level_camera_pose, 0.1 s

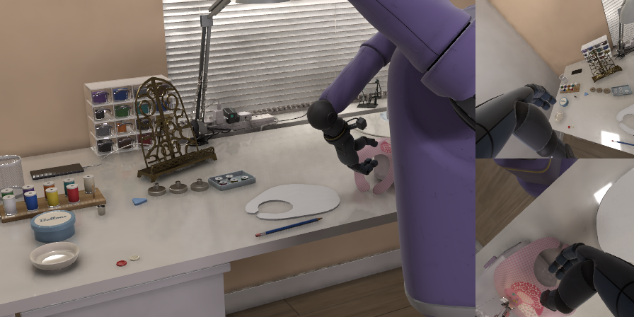R 318 504 1516, 78 17 60, -13 99 -10, 31, tips 17 17 106, 26 63 107, 7 63 107. L 57 51 1206, 0 100 0, 93 0 -36, 83, tips 17 11 104, 26 -92 107, 7 -92 107. Camera 601, -1 32 95, 100 4 0
R580626629578517560487599490031t500500500i500500500m500500500 L514513552500600500593500464083t500500500i500500500m500500500

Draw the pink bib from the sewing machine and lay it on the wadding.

R584627632578517560487599490031i500501500m500501500
